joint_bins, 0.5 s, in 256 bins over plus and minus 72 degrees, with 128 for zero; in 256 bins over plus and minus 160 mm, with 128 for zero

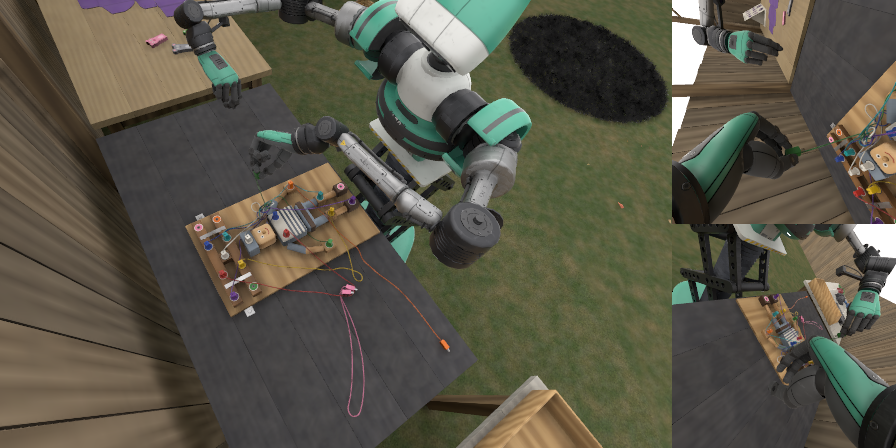R joints 75 72 -60 86 122 -95 -99, 454 -345 224, 19 8 -98, -39 92 0, 11, tips 22 31 124, 21 63 126, 5 50 120, -9 33 67, -20 34 60. L joints 105 34 -94 117 52 -51 2, 500 -52 274, 71 8 -70, -12 99 0, 1, tips 22 -36 125, 20 -60 127, 5 -44 116, -9 -33 67, -20 -34 60. Torso joints 280. Base. Camera 671 409 928, -34 -33 -88, -83 55 12

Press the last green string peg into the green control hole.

128 128 128 128 128 128 128 30 128 128 128 128 128 128 128 128 128 128 128 128 128 128 128 124 154 129 120 201 151 28 1 128 128 128 128 128 128 128 128 128 128 128 128 128 128 128 129 128 128 128
